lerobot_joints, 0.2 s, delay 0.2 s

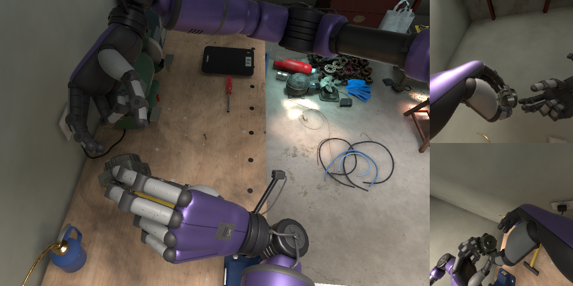R joints 61 43 -39 76 111 -79 45, 816 -271 408, -45 84 -29, 84 28 -47, 94, tips 26 22 218, 42 142 219, 11 142 219, -17 70 116, -37 69 104. L joints 63 4 -98 100 -52 -99 129, 756 -164 388, 92 -38 -12, -31 -49 -81, 70, tips 25 -32 218, 42 -130 219, 10 -126 219, -18 -75 98, -39 -73 89. Torso joints 616. Camera 588 148 981, 2 -58 -81, -100 -8 3
{"right_j1.pos": 60.7, "right_j2.pos": 42.9, "right_j3.pos": -39.1, "right_j4.pos": 75.7, "right_j5.pos": 110.8, "right_j6.pos": -79.2, "right_j7.pos": 45.0, "right_grip.pos": 56, "right_thumb_x.pos": 26.2, "right_thumb_y.pos": 21.6, "right_thumb_z.pos": 217.8, "right_index_x.pos": 41.9, "right_index_y.pos": 141.8, "right_index_z.pos": 219.4, "right_middle_x.pos": 11.0, "right_middle_y.pos": 142.4, "right_middle_z.pos": 219.1, "right_ring_x.pos": -17.3, "right_ring_y.pos": 70.4, "right_ring_z.pos": 115.5, "right_little_x.pos": -37.5, "right_little_y.pos": 68.5, "right_little_z.pos": 103.9, "left_j1.pos": 63.3, "left_j2.pos": 4.2, "left_j3.pos": -97.7, "left_j4.pos": 100.3, "left_j5.pos": -52.4, "left_j6.pos": -99.2, "left_j7.pos": 128.5, "left_grip.pos": 42, "left_thumb_x.pos": 25.3, "left_thumb_y.pos": -31.5, "left_thumb_z.pos": 217.6, "left_index_x.pos": 41.7, "left_index_y.pos": -129.9, "left_index_z.pos": 219.4, "left_middle_x.pos": 10.3, "left_middle_y.pos": -125.6, "left_middle_z.pos": 218.9, "left_ring_x.pos": -17.7, "left_ring_y.pos": -75.2, "left_ring_z.pos": 97.8, "left_little_x.pos": -38.9, "left_little_y.pos": -73.0, "left_little_z.pos": 89.0, "t1.pos": 616.2}

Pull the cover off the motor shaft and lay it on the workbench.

{"right_j1.pos": 60.4, "right_j2.pos": 43.0, "right_j3.pos": -40.2, "right_j4.pos": 78.7, "right_j5.pos": 110.3, "right_j6.pos": -76.7, "right_j7.pos": 47.6, "right_grip.pos": 56, "right_thumb_x.pos": 26.3, "right_thumb_y.pos": 21.3, "right_thumb_z.pos": 217.8, "right_index_x.pos": 41.3, "right_index_y.pos": 141.2, "right_index_z.pos": 219.4, "right_middle_x.pos": 11.0, "right_middle_y.pos": 142.5, "right_middle_z.pos": 219.2, "right_ring_x.pos": -17.4, "right_ring_y.pos": 70.4, "right_ring_z.pos": 115.6, "right_little_x.pos": -37.0, "right_little_y.pos": 68.6, "right_little_z.pos": 104.0, "left_j1.pos": 63.3, "left_j2.pos": 4.1, "left_j3.pos": -97.8, "left_j4.pos": 100.2, "left_j5.pos": -52.6, "left_j6.pos": -99.3, "left_j7.pos": 128.6, "left_grip.pos": 33, "left_thumb_x.pos": 32.3, "left_thumb_y.pos": -82.6, "left_thumb_z.pos": 204.5, "left_index_x.pos": 38.4, "left_index_y.pos": -102.8, "left_index_z.pos": 213.4, "left_middle_x.pos": 10.5, "left_middle_y.pos": -105.3, "left_middle_z.pos": 212.8, "left_ring_x.pos": -18.3, "left_ring_y.pos": -76.0, "left_ring_z.pos": 97.9, "left_little_x.pos": -37.7, "left_little_y.pos": -72.3, "left_little_z.pos": 89.5, "t1.pos": 616.9}
